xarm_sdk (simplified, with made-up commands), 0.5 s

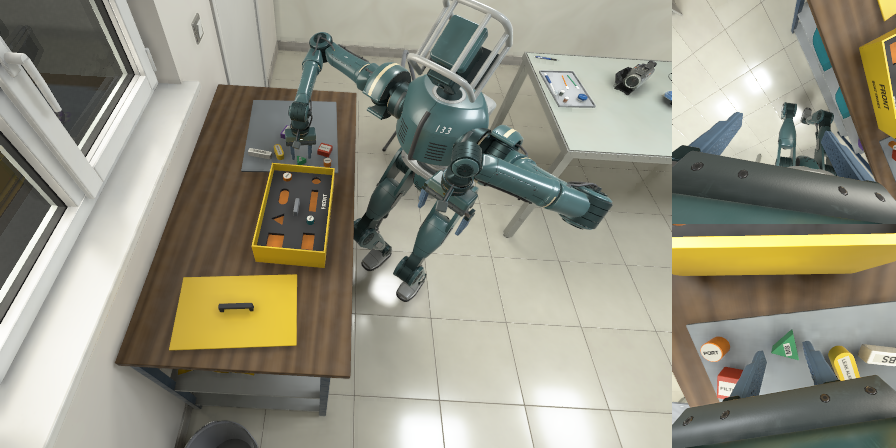R 289 -391 51, 0 0 -100, 80 -60 0, 52. L 348 231 323, 0 0 -100, 0 -100 0, 110. Base. Camera 976 427 1107, -43 -38 -82, -71 71 4
right.set_servo_cartesian([289.2, -390.6, 50.8, -180.0, 0.2, 52.8])
right.set_gripper_position(398)
left.set_servo_cartesian([348.4, 230.6, 322.7, 180.0, 0.0, 0.0])
left.set_gripper_position(850)
base.move(0.0, 0.0, 0.0)

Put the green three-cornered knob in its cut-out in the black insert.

right.set_servo_cartesian([289.4, -390.3, 34.8, -180.2, -0.1, 52.8])
right.set_gripper_position(344)
left.set_servo_cartesian([348.4, 230.7, 322.6, 180.0, 0.0, 0.0])
base.move(0.1, 0.0, 0.0)
